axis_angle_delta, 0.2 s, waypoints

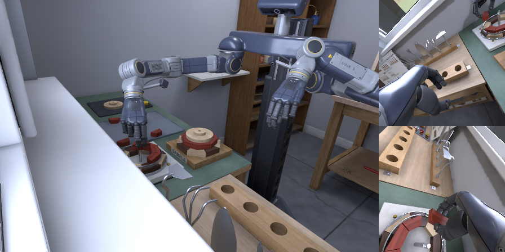R 692 -133 145, 0 0 -100, 60 80 0, 21, tips 15 29 124, 24 65 125, 7 65 125, -10 43 56, -22 42 51. L 412 193 234, 0 0 -100, -100 0 0, 30, tips 15 -24 124, 24 -69 125, 7 -70 125, -10 -40 66, -22 -39 59. Base. Camera 1125 443 533, -69 -59 -42, -66 75 4

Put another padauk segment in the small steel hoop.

right position: 0.2 0.0 -2.9; rotation: 0.21 -0.91 -0.35 0.4; gripper: 0.6; thumb: 0.6 4.1 -2.1; index: -0.3 -2.2 -0.9; middle: -0.1 -2.1 -1.0; ring: 0.0 0.0 0.0; little: 0.0 0.0 0.0
left position: 0.0 0.0 0.0; rotation: -1.00 -0.10 0.02 0.1; gripper: 3.0; thumb: 0.0 0.0 0.0; index: 0.0 0.0 0.0; ring: 0.0 0.0 0.0; little: 0.1 0.0 0.0
base: 0.0 0.0 0.0
